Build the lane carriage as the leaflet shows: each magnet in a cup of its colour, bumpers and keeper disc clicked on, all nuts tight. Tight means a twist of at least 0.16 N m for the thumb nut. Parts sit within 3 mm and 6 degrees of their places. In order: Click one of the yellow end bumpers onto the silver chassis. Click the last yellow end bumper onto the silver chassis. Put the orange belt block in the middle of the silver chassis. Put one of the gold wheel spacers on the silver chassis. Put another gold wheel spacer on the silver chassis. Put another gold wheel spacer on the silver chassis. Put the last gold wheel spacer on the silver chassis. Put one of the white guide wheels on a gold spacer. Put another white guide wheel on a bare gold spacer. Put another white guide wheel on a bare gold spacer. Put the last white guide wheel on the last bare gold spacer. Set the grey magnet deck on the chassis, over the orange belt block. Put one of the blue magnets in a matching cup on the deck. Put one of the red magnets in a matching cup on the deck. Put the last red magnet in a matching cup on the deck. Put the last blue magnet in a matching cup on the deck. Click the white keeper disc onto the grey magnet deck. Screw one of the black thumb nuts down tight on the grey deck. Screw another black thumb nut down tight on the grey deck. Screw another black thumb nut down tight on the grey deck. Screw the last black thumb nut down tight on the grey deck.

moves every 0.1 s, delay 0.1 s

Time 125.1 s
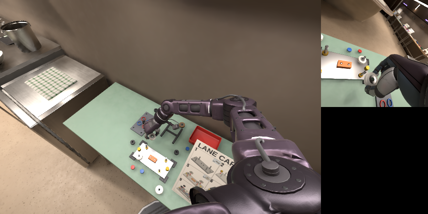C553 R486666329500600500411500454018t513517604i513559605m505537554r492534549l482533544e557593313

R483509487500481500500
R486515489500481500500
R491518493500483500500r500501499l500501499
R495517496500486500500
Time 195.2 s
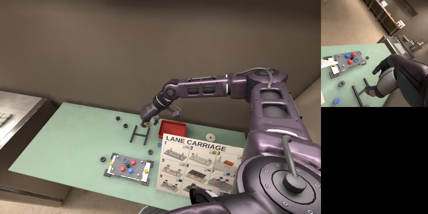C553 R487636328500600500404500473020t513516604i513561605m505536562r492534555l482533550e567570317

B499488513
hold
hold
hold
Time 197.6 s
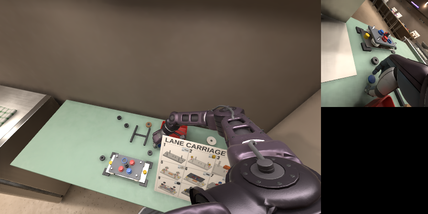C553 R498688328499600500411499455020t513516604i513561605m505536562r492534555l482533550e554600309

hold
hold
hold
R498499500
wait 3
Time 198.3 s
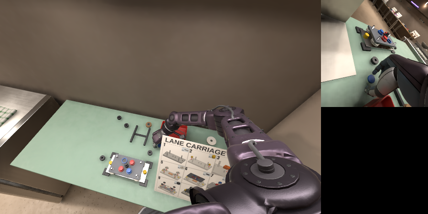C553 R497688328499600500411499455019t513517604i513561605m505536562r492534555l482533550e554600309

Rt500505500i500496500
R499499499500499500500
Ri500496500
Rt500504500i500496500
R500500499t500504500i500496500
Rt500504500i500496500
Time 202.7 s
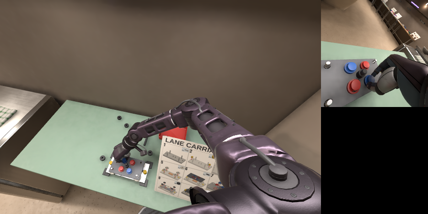C553 R455678305499600500411499455007t513526604i513553605m506537553r492535547l482535543e529597315

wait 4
R500501499
hold
hold
Rt501508498i501492498r500501500
R499500499500499499500t500503499i500497499r500501500
Rt500499500i500501500r500499500
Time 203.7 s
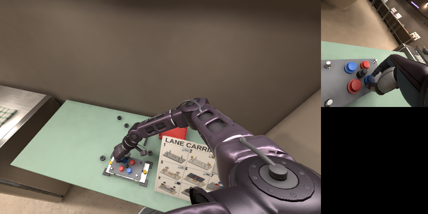C553 R455678305500600500411499455007t512526604i513553605m506537553r492536547l482535543e529597315

R499499499t500497500i500503500r500499500
R500497499t500495500i500505500
R500494499t500482500i500517500m500499504r500500503l500498502
R499484499t500478500i500521500m500500505r500499503l500499502e503487508
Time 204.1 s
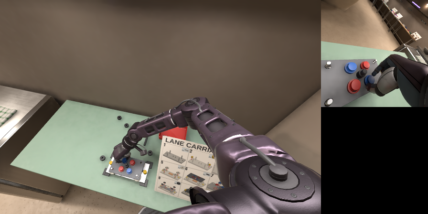C553 R455677305500600500411500454018t512518604i513561605m506537554r492535548l482535543e529596315

R501474502500502500500t500483500m500500505r500499505l500498505e506478513
R511472516500504500500m500500505l500499502
R523477532500505500500m500500504l501498503
R531487542500506500500r500500502l501499502
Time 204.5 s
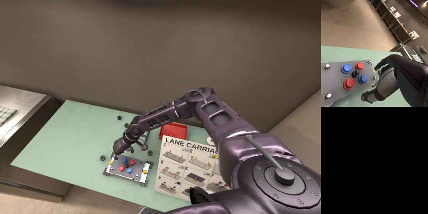C553 R458668309500600500409500458043t512502604i513577605m506537560r492534552l482533547e532589319

R534495545500506500500m500500502
R535500546500506500500r500500502l500500501
R536500545500506500500
R540500539500506500500l500501501e524498496
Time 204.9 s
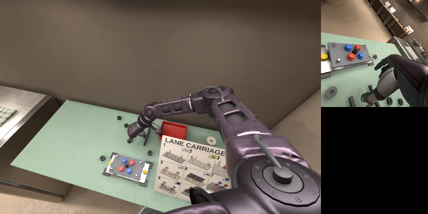C553 R473666330500600500406500466043t512501604i513577605m506537563r492534555l482532549e547588319

R546500532500506500500e527496495
R552500522500506500500e534495492
R556500512500506500500e538494489
R558500503500506499500
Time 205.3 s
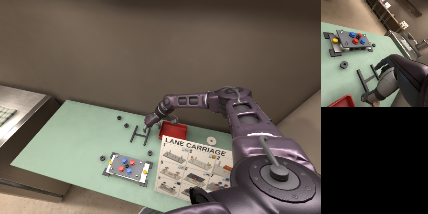C553 R494666340499600499403499474043t512501604i513577605m506537563r492534555l482533550e560586316

R558499498501506499500
R558500494500506499500
R558499494500506500500
R558500494500506500500
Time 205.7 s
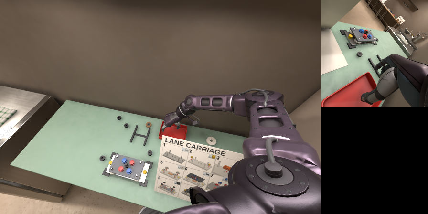C553 R517666340500600500401500483043t512501604i513577605m506537563r492534555l482533550e576582308

R559500495500506500500
R558500495500506500500
R558500495500506500500
R557500495500506500500e519488484
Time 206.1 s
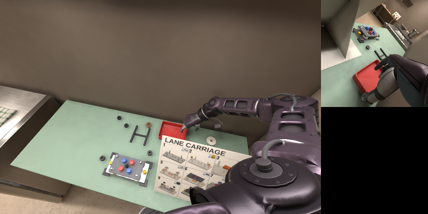C553 R538666339499600500400499490043t512501604i513577605m506537563r492534555l482533550e585579302

R557502495500506500500e514490488
R554511496500506499500
R549521496500506499500
R536533497500505499500e492533493
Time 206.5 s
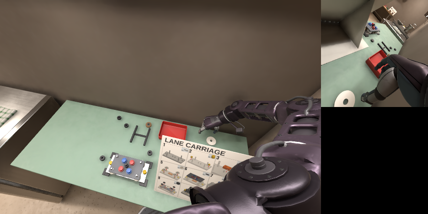C553 R563671337500600500400500500043t512501604i513577605m506537563r492534555l482533550e591578296

R523541498500505500500e483545493
R512540497500504500500e478546495
R504532499500503499500e476538498
R500523499e477528500
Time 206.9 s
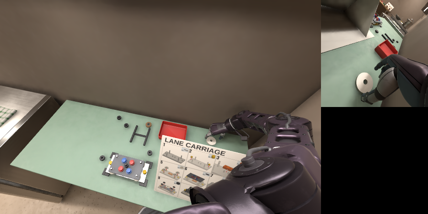C553 R570685337499600500400499505043t512501604i513577605m506537563r492534555l482533550e583594294

R498517498
R498509499
hold
hold
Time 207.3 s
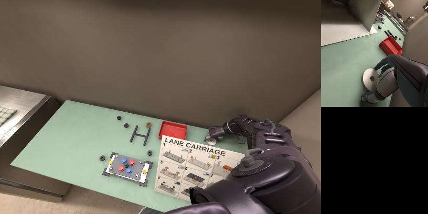C553 R570690337500600500400500506043t512501604i513577605m506537563r492534555l482533550e578599294

hold
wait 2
R498498499
hold
hold
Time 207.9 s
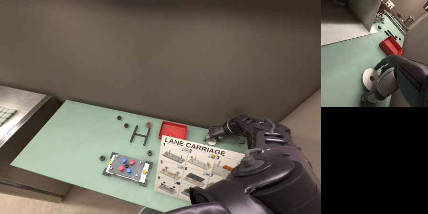C553 R570690337500600500400500506043t512501604i513577605m506537563r492534555l482533550e578599294

hold
Rt500506500i500494500
R499499500500499500500
Rt500505500i500494500
R498499499t500504500i500494500
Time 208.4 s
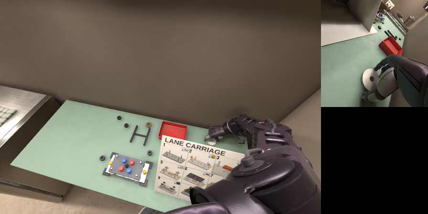C553 R570690337500600500400500505037t512505604i513572605m506537563r492534555l482533550e578599294

Rt500504500i500494500
Rt500504500i500495500
hold
Rt501508500i501492500m500500498r500500499l500500499
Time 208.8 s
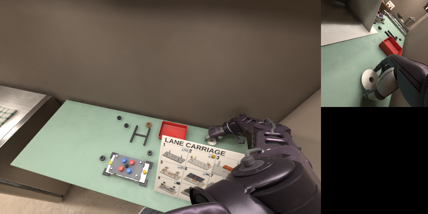C553 R570690337500600500400500505032t512508604i513568605m506537563r492534555l482533550e578599294

Rt501513499i501486498m500500497r500500497l500500498
R499497499t501514499l501500498
R499484499t501515499i501485498m500500497r500500498l501500498
R498468500r500500498l501500498e531471491
R496452498t501516498i502486498m500500497r500500498l500500498
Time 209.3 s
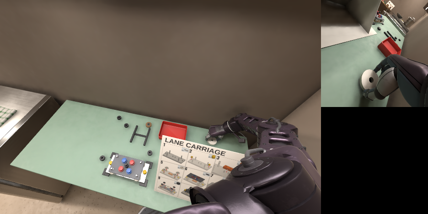C553 R570684337500600500400500505030t513509605i512567605m506537558r492534552l483533547e585593292

R491445497r500500498l500500498
R482443495500501500500
R474447493t500514499m500500498r500500498l500500498
R463456490
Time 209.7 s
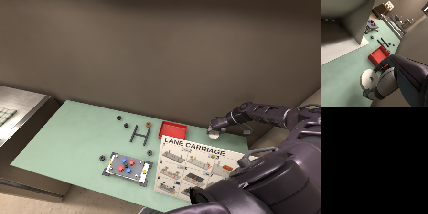C553 R564662335501600501400501506030t512509604i513567605m506537556r492534550l482533545e597572290

R455465487
R449472486t501515498m500500498r499501499l500501499
R447475486500501501500
R446477486
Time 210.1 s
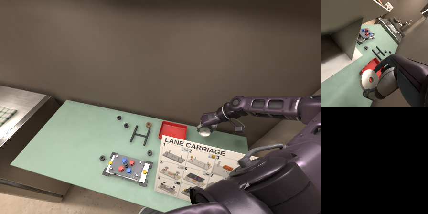C553 R545650330501600500400501506030t512509604i513567605m506537554r491534548l482534543e599564290

R448478486
R455481488m500501499r500501499l500501500
R465485491499501501500
R480492495
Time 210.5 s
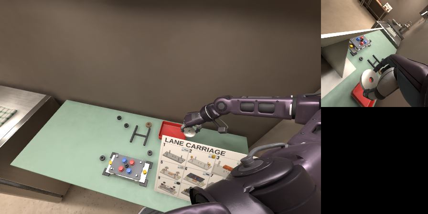C553 R529643325500600501400500507031t512509604i513567605m506537553r491535547l482535543e598565291

R492497498
R498499499
hold
R499500499
hold
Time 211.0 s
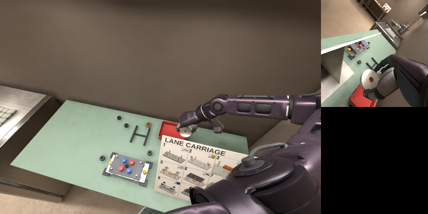C553 R526642324500600500400500507031t512509604i513567605m506538552r491535547l482535543e597567292

hold
R499501499
hold
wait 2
Rt502515499r500501500 B501502499
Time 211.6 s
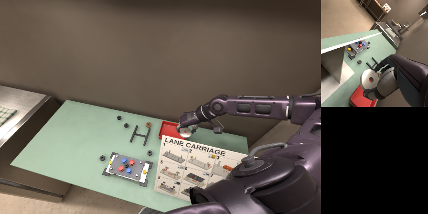C553 R526642324499600500400500507031t512509604i513567605m506538552r491535547l482535543e597567292

B505508494
B511518488
B516527482
B521535476
